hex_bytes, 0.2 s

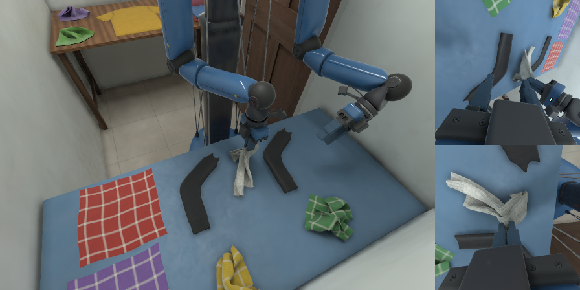R 128 598 454, 0 100 -1, -46 1 89, 6. L 365 531 442, -63 74 -22, -70 -67 -25, 51. Base. Camera 1444, 2 79 61, 100 -2 0

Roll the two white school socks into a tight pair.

81B7ED6EA87F8007F4ECB80080080080080080074F800800800
